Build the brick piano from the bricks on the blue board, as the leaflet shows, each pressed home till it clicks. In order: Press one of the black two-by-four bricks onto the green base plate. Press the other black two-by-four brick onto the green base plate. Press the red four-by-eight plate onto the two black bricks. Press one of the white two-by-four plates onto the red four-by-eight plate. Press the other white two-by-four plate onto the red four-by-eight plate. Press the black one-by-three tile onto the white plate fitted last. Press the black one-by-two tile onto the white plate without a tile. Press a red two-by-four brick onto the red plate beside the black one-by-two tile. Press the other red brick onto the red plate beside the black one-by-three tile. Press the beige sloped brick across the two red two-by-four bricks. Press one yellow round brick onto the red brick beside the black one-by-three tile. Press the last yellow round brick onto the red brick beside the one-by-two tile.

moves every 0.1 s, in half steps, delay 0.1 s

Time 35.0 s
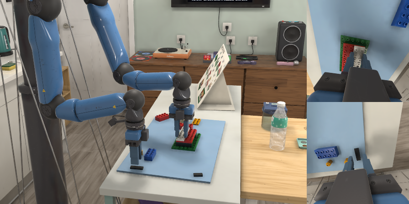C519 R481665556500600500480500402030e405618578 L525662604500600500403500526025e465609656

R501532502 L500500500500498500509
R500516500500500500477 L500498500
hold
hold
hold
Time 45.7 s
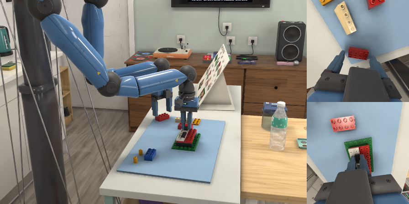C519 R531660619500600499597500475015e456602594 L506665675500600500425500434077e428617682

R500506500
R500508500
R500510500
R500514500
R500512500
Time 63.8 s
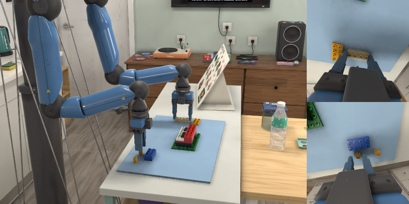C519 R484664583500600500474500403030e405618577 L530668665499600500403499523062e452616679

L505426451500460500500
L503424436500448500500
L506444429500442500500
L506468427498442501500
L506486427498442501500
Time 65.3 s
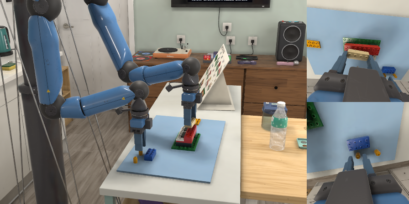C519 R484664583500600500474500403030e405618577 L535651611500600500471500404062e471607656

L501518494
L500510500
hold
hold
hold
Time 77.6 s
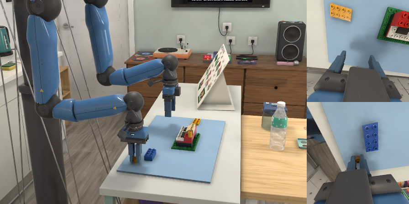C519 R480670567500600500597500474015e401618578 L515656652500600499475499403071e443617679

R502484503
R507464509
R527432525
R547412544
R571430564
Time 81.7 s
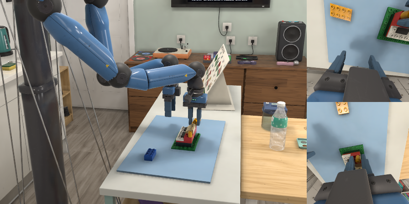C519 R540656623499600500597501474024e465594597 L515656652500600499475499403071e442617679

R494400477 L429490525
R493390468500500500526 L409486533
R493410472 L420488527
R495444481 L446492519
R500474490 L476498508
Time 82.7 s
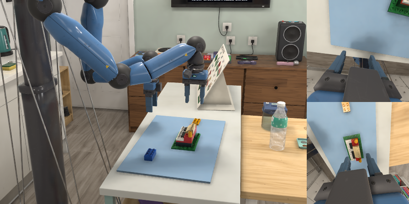C519 R539630616500600500597500474050e466595594 L494653660500600500475500403071e422617686

hold
hold
hold
hold
hold
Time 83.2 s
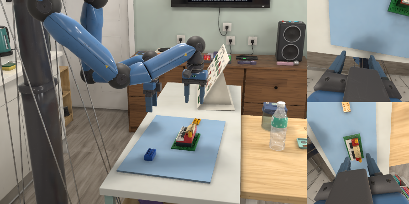C519 R539630616500600500597500474050e466595594 L494653660500600500475500403071e422617686

hold
hold
hold
hold
hold
hold
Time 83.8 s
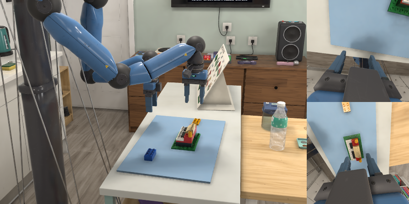C519 R539630616500600500597500474050e466595594 L494653660500600500475500403071e422617686

hold
hold
hold
hold
hold
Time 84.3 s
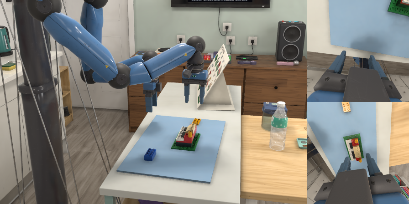C519 R539630616500600500597500474050e466595594 L494653660500600500475500403071e422617686

done
